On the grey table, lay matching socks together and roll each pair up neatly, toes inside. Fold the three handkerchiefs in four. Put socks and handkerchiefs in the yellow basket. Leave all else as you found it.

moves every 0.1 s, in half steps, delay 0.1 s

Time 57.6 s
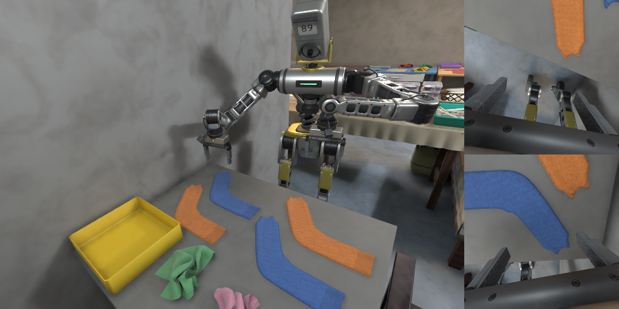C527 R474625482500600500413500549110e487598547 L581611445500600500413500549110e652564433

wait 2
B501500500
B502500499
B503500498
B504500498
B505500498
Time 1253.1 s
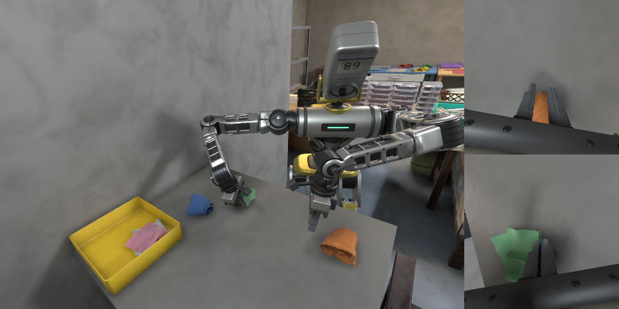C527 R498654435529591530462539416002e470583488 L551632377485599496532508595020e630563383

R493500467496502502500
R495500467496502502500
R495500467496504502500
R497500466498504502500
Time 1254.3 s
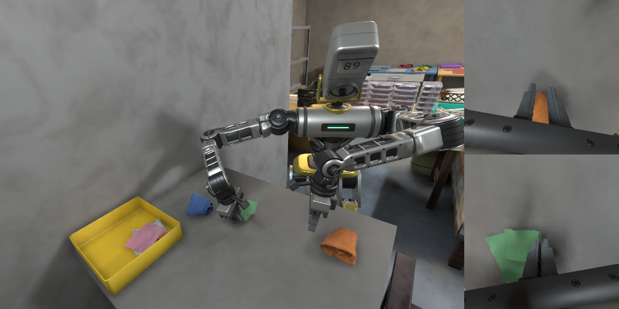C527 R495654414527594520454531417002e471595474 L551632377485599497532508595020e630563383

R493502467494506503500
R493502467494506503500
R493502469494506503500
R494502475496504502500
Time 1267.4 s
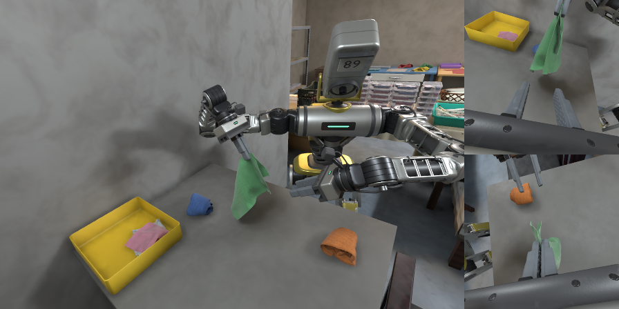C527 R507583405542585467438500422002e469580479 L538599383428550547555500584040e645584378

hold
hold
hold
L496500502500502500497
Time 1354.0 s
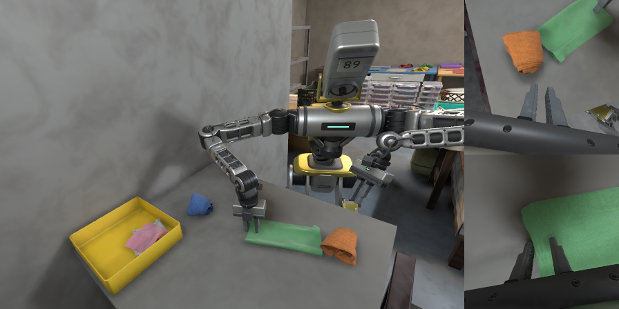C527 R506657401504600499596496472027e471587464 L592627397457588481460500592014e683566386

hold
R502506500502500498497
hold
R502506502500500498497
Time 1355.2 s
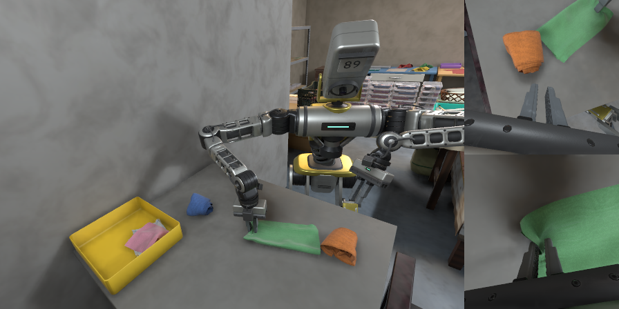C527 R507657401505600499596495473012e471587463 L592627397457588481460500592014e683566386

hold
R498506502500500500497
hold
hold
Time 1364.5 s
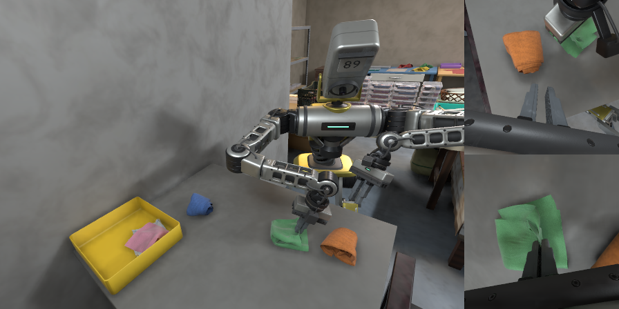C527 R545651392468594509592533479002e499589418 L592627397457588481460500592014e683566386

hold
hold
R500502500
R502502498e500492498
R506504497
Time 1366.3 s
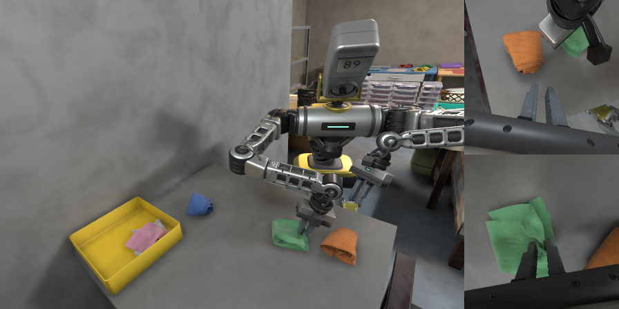C527 R549653391469595509592533479015e501589416 L592627397457588481460500592014e683566386

R500498500
hold
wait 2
R502500498500500498500
R506500499
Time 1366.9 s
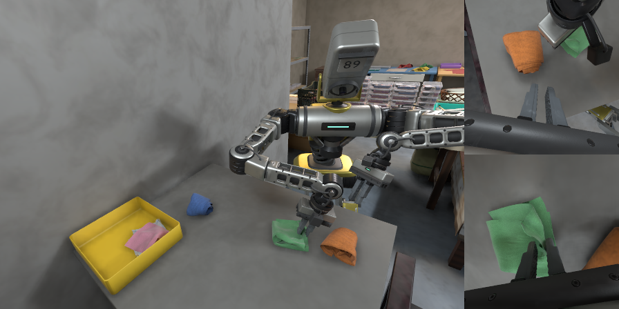C527 R549653391468594509592533479015e501589416 L592627397457588481460500592014e683566386

R514500497499500494500
R520498496497500490500
R522496496497500488500
R523496494497500488500
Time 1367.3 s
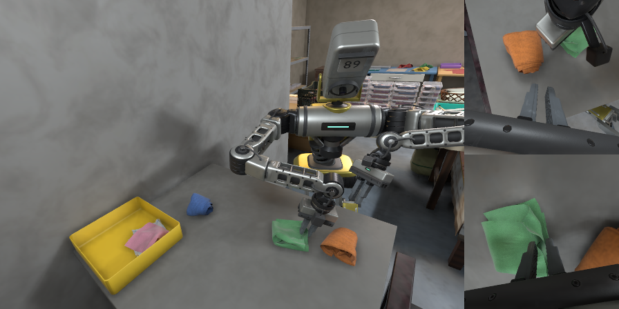C527 R551653390473596508593528478015e502590416 L592627397457588481460500592014e683566386

R519494494497500488500
R515490495497500488500
R510486499497500488500
R508482499497500490500
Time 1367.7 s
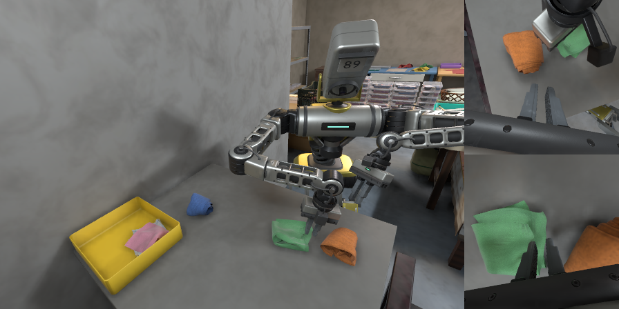C527 R555651389482598506596519478015e501590417 L592627397457588481460500592014e683566386

R504478498497500490500
R502476498497500490500
R500478500499500492500
R500478500499500494500
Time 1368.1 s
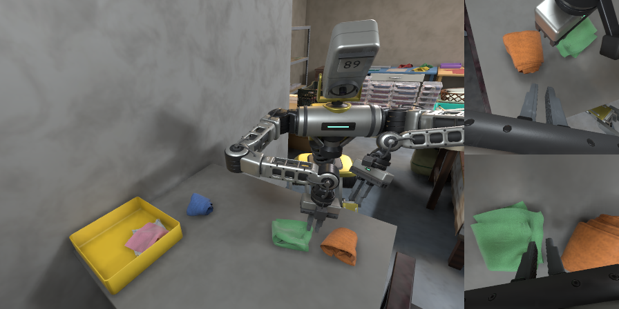C527 R557647389489599504597511477015e498589419 L592627397457588481460500592014e683566386

R498478502499500494500
R496478502499500494500
R494480499499500494500
R494480501499500494500
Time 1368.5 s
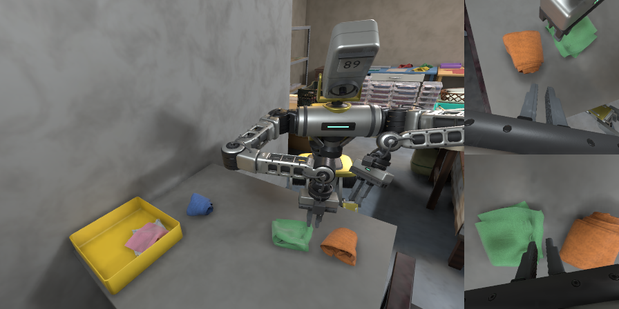C527 R556642389494600503597506477015e495587421 L592627397457588481460500592014e683566386

R492480503499500494500
R490480501499500494500
R492484501501500494500
R496490502
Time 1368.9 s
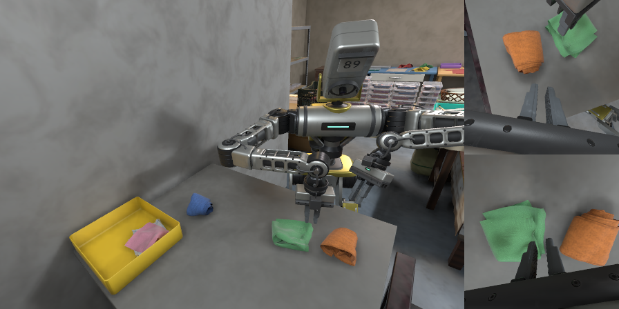C527 R554638389499600501597501477015e492586423 L592627397457588481460500592014e683566386

hold
hold
hold
R490498503500500496518
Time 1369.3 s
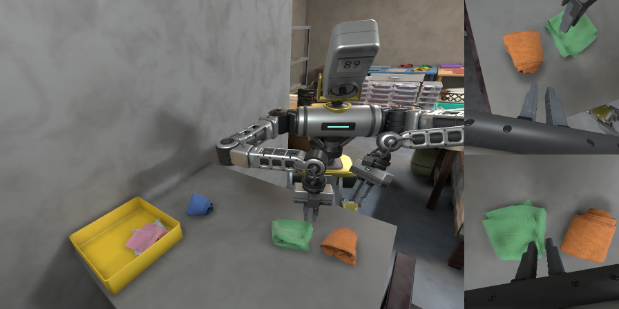C527 R554637390500600502597500477015e491585424 L592627397457588481460500592014e683566386

R477496508501500492500
R456494516502500484500
R442494520504500478500
R436496522504500476500
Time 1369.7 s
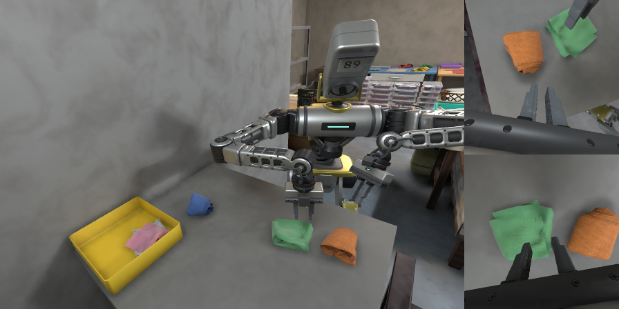C527 R549636391507600503597494478033e486586430 L592627397457588481460500592014e683566386

R438498520505498474500
R438502520505498474500
R438506520504498476500e468500575
R440510520506496477500e475494566
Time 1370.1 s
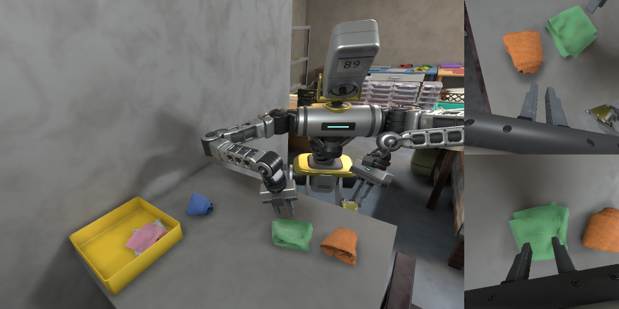C527 R535635396525597506595477478033e475587448 L592627397457588481460500592014e683566386

R444514521507496475500e482498559
R450518517505496474500
R454524516504496476500
R463538512506494477500
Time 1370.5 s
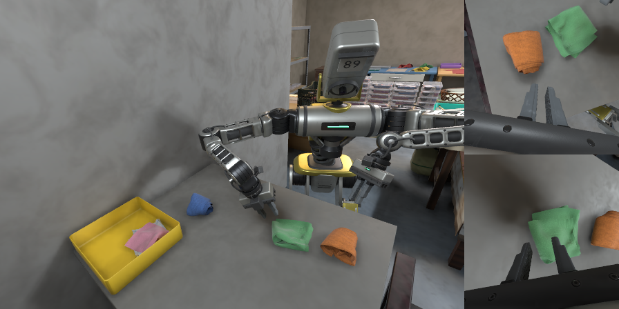C527 R522639400544589511589458479033e471587461 L592627397457588481460500592014e683565386

R471548511506494477500
R481542508504496482500
R489528505503496490500
hold
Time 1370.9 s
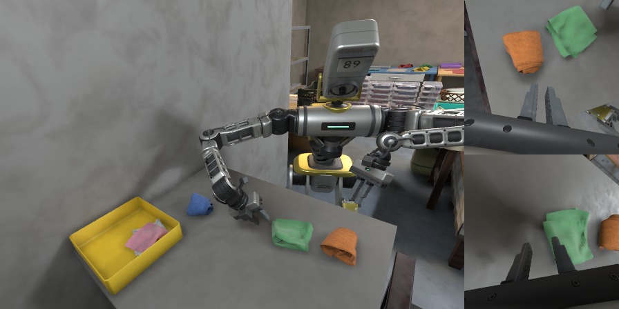C527 R517647402556581516582447480033e471591464 L592627397457588481460500592014e683566386

R500504502500500500500
hold
hold
R502500500498500500500
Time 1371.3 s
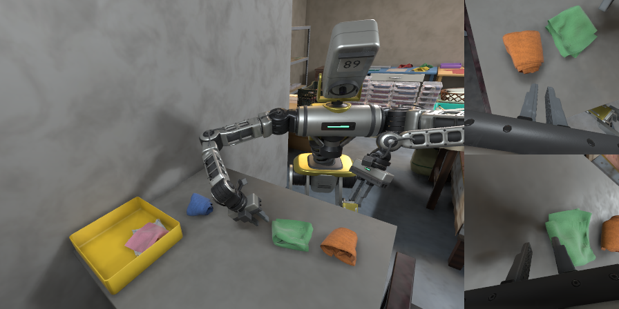C527 R516648403557580516582446481033e471591464 L592627397457588481460500592014e683566386

R506500501496500500500
R514502503494502501500
R520504504490504503500
R522506502488504503500
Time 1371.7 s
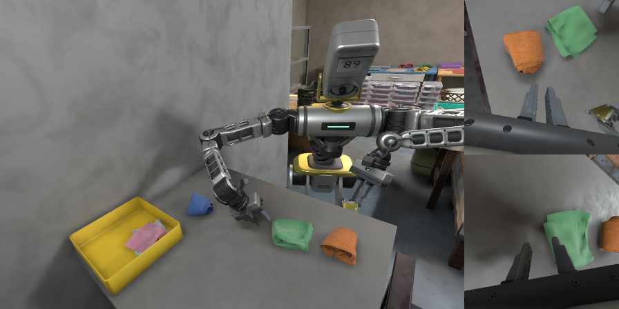C527 R518649403557581513582446482033e471591465 L592627397457588481460500592014e683566386

R520506502488504503500
R518508502490504503500
R518508502488504503500
R518508500486508501500
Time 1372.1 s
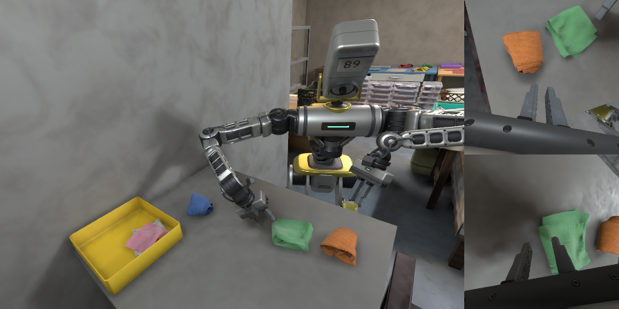C527 R522650404555583504583446484033e470590468 L592627397457588481460500592014e683566386

R516508498486508503500
R512508497490506503500
R508506499492506501500
hold
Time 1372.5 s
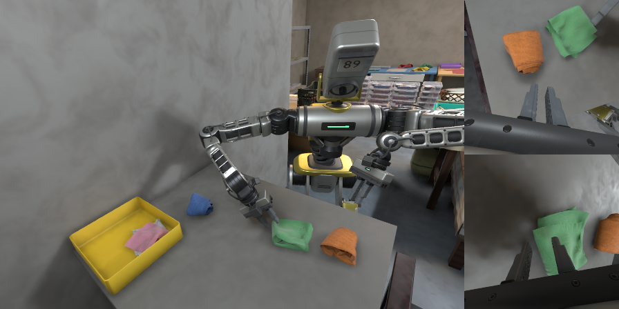C527 R526652403554584494583446485033e470590472 L592627397457588481460500592014e683566386

hold
hold
R500502500
hold
R500504500
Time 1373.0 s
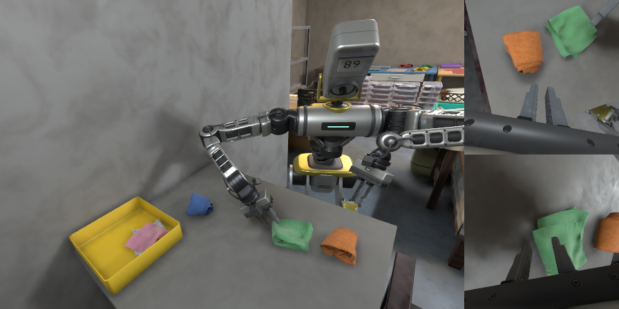C527 R526652403554584492582446485033e470590473 L592627397457588481460500592014e683566386

R500504500
R500506500
R500506500
R502506500
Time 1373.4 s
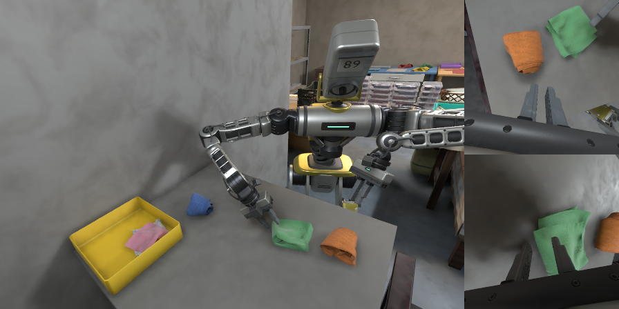C527 R526653403554584492582446485033e470590473 L592627397457588481460500592014e683566386

R500500500
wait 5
R502500500
hold
R504502498500500502500
R504502498500500504500
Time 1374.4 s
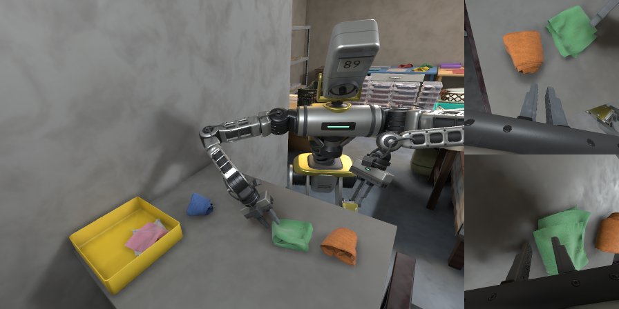C527 R526653403554584492583446485033e470590473 L592627397457588481460500592014e683566386

R506502499
R506502499502500504500
R508502499
R508502499500498502500
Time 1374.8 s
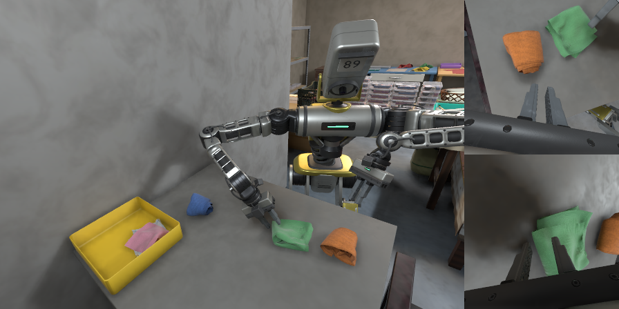C527 R527653403551586492584448484033e470590472 L592627397457588481460500592014e683566386

R508500499500498502500
R510500499
R510500499
R508500499
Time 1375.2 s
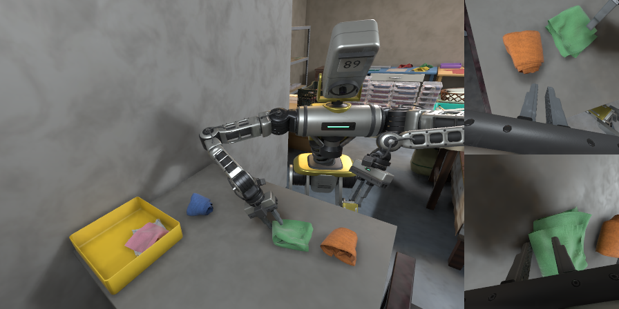C527 R529654403550586493585450485033e470591470 L592627397457588481460500592014e683566386

R508500497
R510500497
R508500497
R506500499
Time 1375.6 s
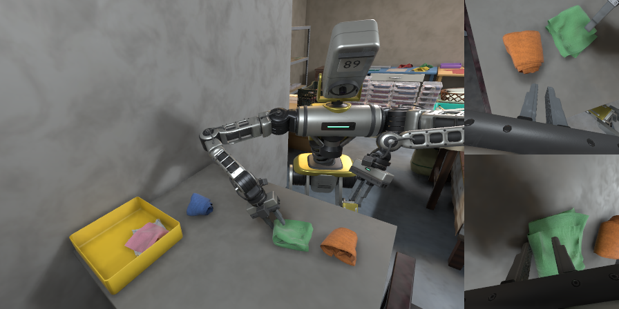C527 R531654402550586493585450485033e470591469 L592627397457588481460500592014e683566386

hold
hold
hold
R500498500502500502512
R498496500503500506500
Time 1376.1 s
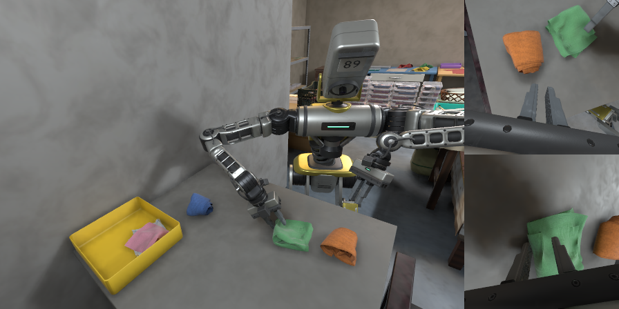C527 R531654402550586493585450485033e471592469 L592627397457588481460500592014e683566386

R494500501507500513500
R500498502508498517500
R502498500508498521500
R500500500506500523500
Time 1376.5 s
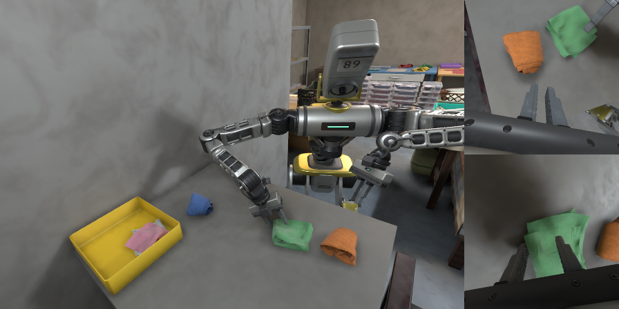C527 R531653403543590497589457483045e471592465 L592627397457588481460500592014e683566386

R500502500504500522500
R502504498504500522500
R502504498504500522500
R502504500504500522500
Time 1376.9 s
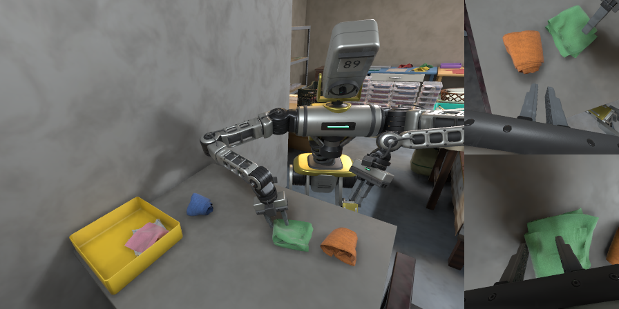C527 R531653402527596500595473482045e472593459 L592627397457588481460500592014e683565386

R502506500504500520500
R502506500504500520500
R502506500502500516500
R502504500501500510500
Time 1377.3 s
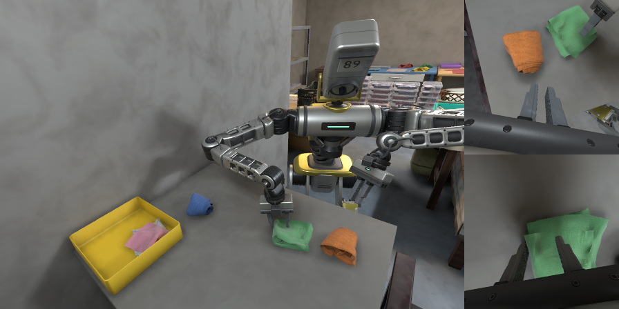C527 R532654402511599503598489482045e475594452 L592627397457588481460500592014e683565386

R500502500502500504500
hold
hold
hold
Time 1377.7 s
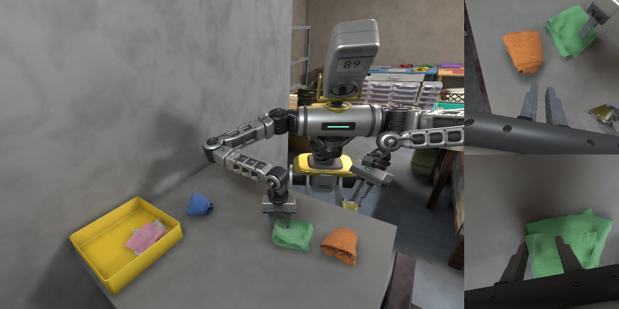C527 R532655402507600504598494482045e476594449 L592627397457588481460500592014e683565386

R500502500
R500506500
R500508500
R502506500
R500506500
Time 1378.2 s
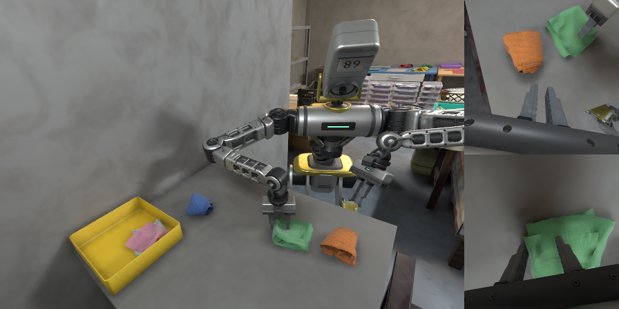C527 R532656402507600504598494482045e476594449 L592627397457588481460500592014e683566386

R500504500
R500502500
R500504500
hold
R500506500
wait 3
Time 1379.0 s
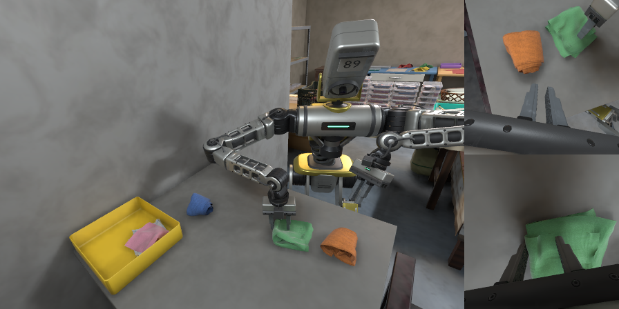C527 R532656402506600504598494482045e476595449 L592627397457588481460500592014e683566386

R500506500500500500500
R500504500502500502500
hold
R500504500
hold
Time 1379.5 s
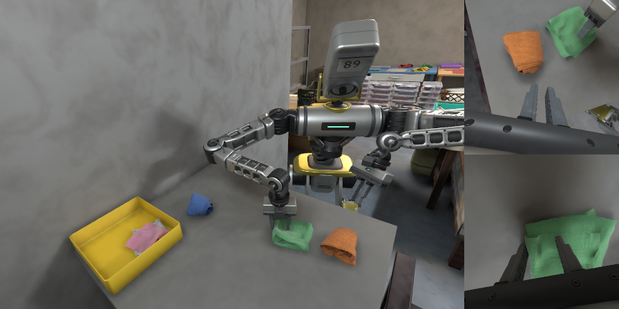C527 R532657402505600504598496482045e476595448 L592627397457588481460500592014e683566386

hold
R502506500500500500497
R506506499500500498500
R510506499500500498497
R514506499
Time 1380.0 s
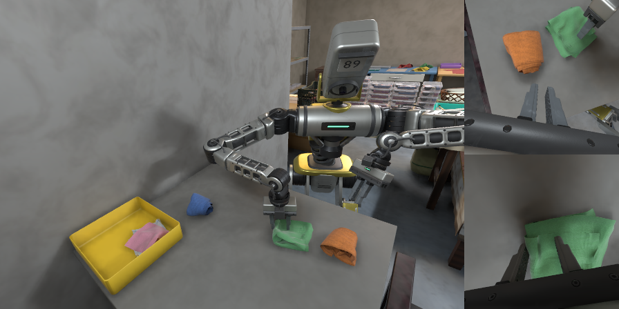C527 R532657402505600504598496481043e476595448 L592627397457588481460500592014e683565386

R514506499500500498497
hold
R504506500500498498497
hold
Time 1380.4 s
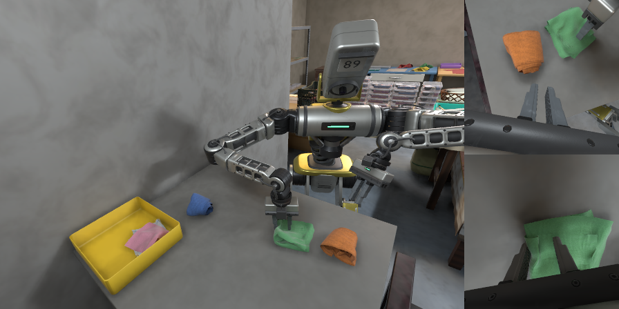C527 R534657402506600504598495481037e477595447 L592627397457588481460500592014e683566386

R502506500500500498497
hold
R502506500500500498497
hold
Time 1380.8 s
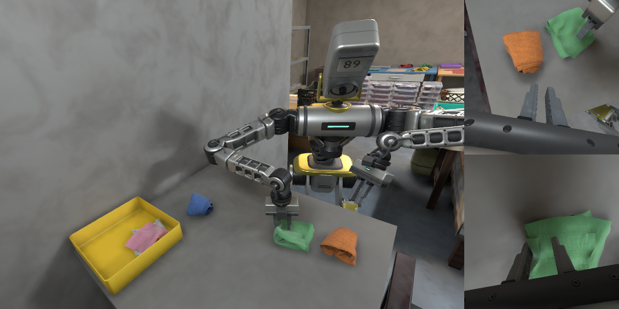C527 R534657402506600504598494481032e477595447 L592627397457588481460500592014e683566386

R502506500500500500497
hold
R500506502502500500497
hold
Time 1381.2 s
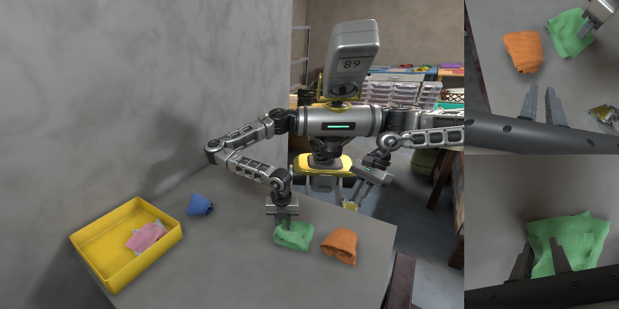C527 R534657402507600503598494481028e477595447 L592627397457588481460500592014e683566386

R500500500500500500500
hold
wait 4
R500502500
R500504500500500498500
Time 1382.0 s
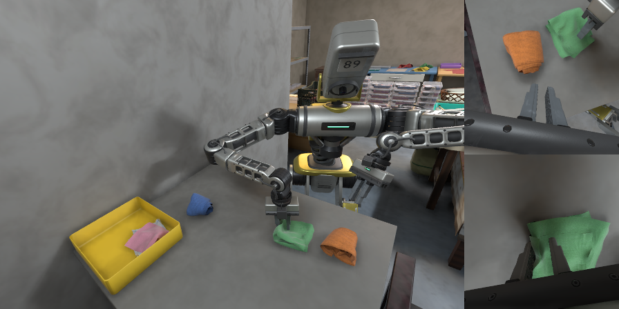C527 R535656402507600503598494481025e477595447 L592627397457588481460500592014e683565386

R500506500
hold
hold
R500506500500500500495
R502506498500500498500
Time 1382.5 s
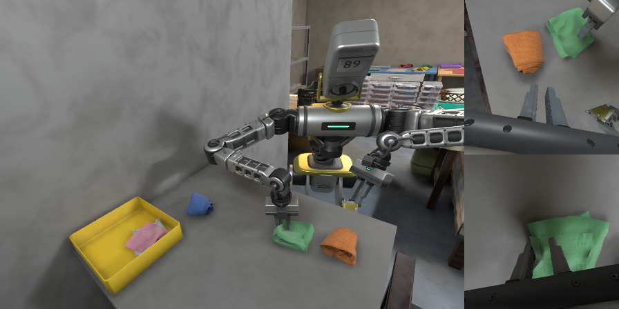C527 R535657402508600503598493481025e477595448 L592627397457588481460500592014e683565386

R506506499500500496495
R508506499
R510506499500500498495
R512506499498500496500
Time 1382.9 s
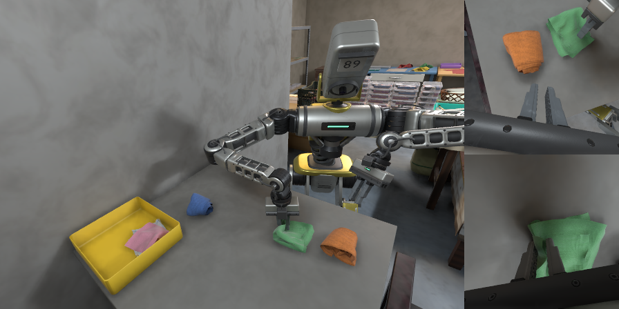C527 R536656401509600503598491482011e477596448 L592627397457588481460500592014e683566386

R508506501500500496497
hold
R502506502500500500497
R502506502500500500500
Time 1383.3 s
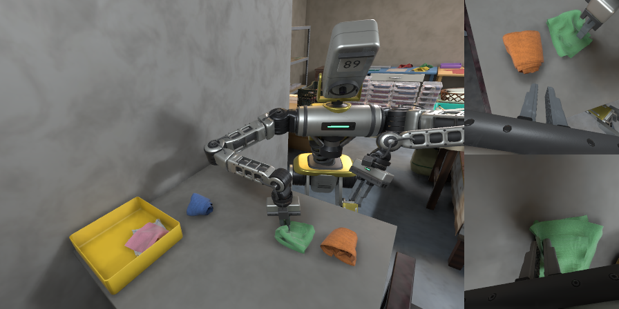C527 R537656401511599502598490482003e477596447 L592627397457588481460500592014e683566386

R502506502502500500497
hold
hold
R500506502500500500505
hold
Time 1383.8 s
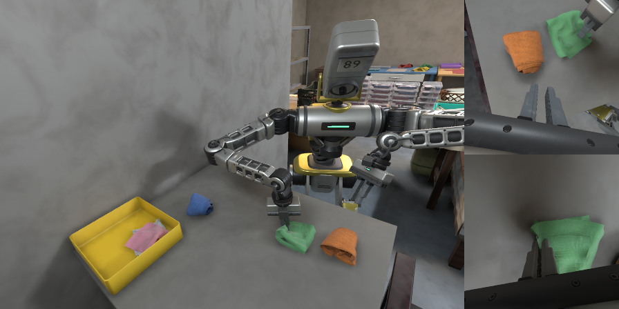C527 R537656401511599502598490481003e477596447 L592627397457588481460500592014e683566386

hold
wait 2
R500500500
R502498502502500498500
R502492502502498496504
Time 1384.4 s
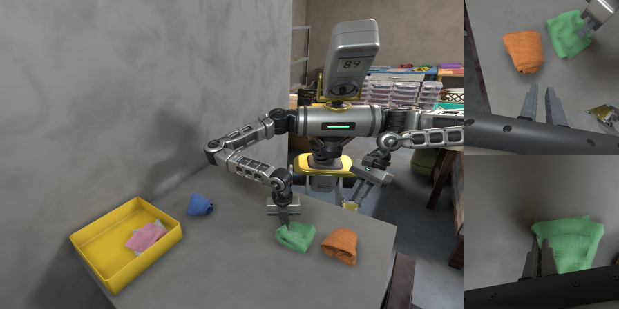C527 R537656401511599502598490481003e477596448 L592627397457588481460500592014e683566386

R500484500503498494500
R500478500503498494500
R500478500505500494500
R500478500504500496500
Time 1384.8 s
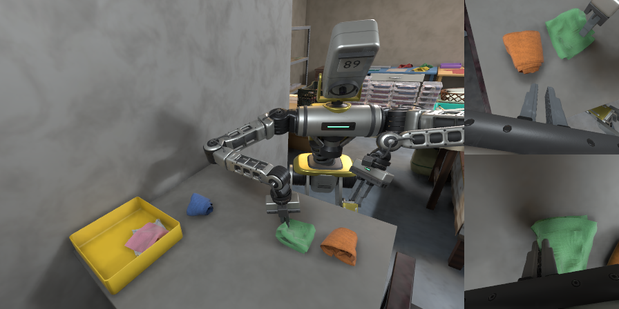C527 R537653401515599504597486482003e477595448 L592627397457588481460500592014e683565386

R498478500506500499500
R498480500506498499500
R498480500506498499500
R498478500506498501500
